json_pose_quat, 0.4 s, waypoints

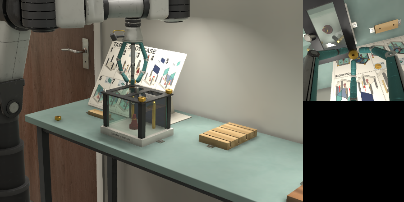R 534 -51 173, 0 0 -100, 72 70 0, 32, tips 0 -22 199, 20 11 200, -19 11 200. Base. Camera -795 -1332 637, 72 64 -28, 67 -74 1
{"arm": {"position": [0.534, -0.051, 0.173], "rotation": [0.002, -0.388, -0.922, 0.000], "gripper": 0.032, "thumb": [0.000, -0.022, 0.199], "index": [0.020, 0.011, 0.200], "middle": [-0.019, 0.011, 0.200]}, "base": [0.000, 0.000, 0.000]}

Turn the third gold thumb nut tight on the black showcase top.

{"arm": {"rotation": [0.003, -0.397, -0.918, -0.001], "gripper": 0.022, "thumb": [0.000, -0.017, 0.199], "index": [0.015, 0.009, 0.200], "middle": [-0.015, 0.008, 0.200]}}
